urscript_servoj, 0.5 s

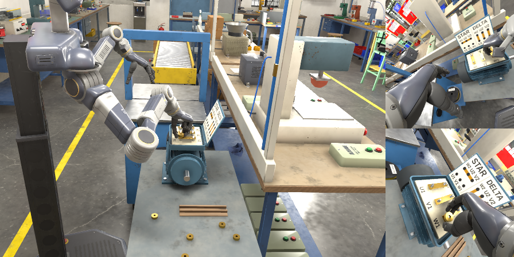R joints 51 60 -87 111 40 -74 40, 477 -128 994, -2 0 -100, 96 29 -2, 27, tips 14 26 124, 23 68 125, 6 68 125, -10 43 56, -22 42 51. L joints -89 81 51 130 -85 -96 -35, 351 87 1182, 0 0 -100, -100 0 0, 96, tips 15 12 123, 21 -106 124, 4 -106 125, -13 -107 122, -28 -104 102. Torso joints 660. Base. Camera 9 -1350 1631, 36 83 -42, 93 -37 5
servoj([0.8930, 1.0461, -1.5250, 1.9405, 0.6903, -1.2972, 0.6948]) # right
rq_move(183) # right
set_thumb([0.014, 0.026, 0.124]) # right
set_index([0.023, 0.068, 0.125]) # right
set_middle([0.006, 0.068, 0.125]) # right
set_ring([-0.010, 0.043, 0.056]) # right
set_little([-0.022, 0.042, 0.051]) # right
servoj([-1.5472, 1.4193, 0.8871, 2.2681, -1.4874, -1.6812, -0.6183]) # left
rq_move(0) # left
set_thumb([0.015, 0.012, 0.123]) # left
set_index([0.021, -0.106, 0.124]) # left
set_middle([0.004, -0.106, 0.125]) # left
set_ring([-0.013, -0.107, 0.122]) # left
set_little([-0.028, -0.104, 0.102]) # left
set_torso([0.660])
set_base([0.000, 0.000, 0.0000])

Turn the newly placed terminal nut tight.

servoj([0.8994, 1.1679, -1.4643, 1.6212, 1.5279, -1.1572, -0.6148]) # right
rq_move(177) # right
set_thumb([0.015, 0.024, 0.124]) # right
set_index([0.023, 0.069, 0.125]) # right
set_middle([0.006, 0.069, 0.125]) # right
set_ring([-0.010, 0.041, 0.061]) # right
set_little([-0.022, 0.042, 0.054]) # right
servoj([-1.5450, 1.4201, 0.8883, 2.2683, -1.4863, -1.6808, -0.6205]) # left
